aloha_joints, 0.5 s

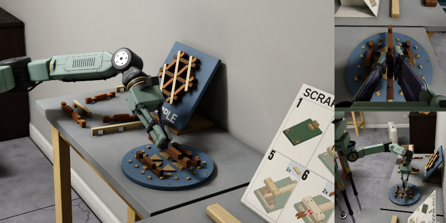R joints -28 85 78 97 59 58 41, 677 -372 75, -19 -80 -57, -97 23 1, 11. Torso joints 580. Base. Camera -141 -1169 609, 67 64 -38, 71 -71 4
[-0.483, 1.488, 1.353, 1.687, 1.037, 1.017, 0.712, 0.09, 0.580, 0.000, 0.000, 0.000]

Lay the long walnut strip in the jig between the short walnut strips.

[-0.486, 1.470, 1.369, 1.690, 1.051, 1.006, 0.723, 0.00, 0.580, 0.000, 0.000, 0.000]
